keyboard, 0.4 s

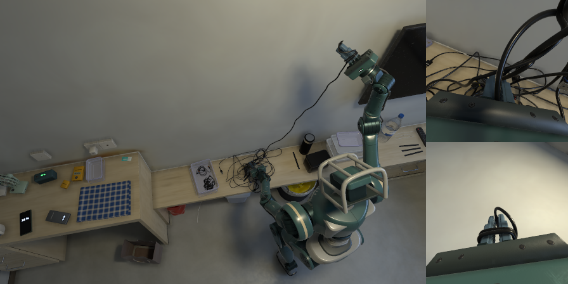R 433 781 843, -75 -38 55, 40 -91 -9, 9. L 156 1912 920, -38 40 83, 91 0 41, 10. Base. Camera 1998, -6 86 50, 100 7 0

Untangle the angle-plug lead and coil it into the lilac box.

R> a16 r2 s3 x9 L> d5 r3 s10 z25
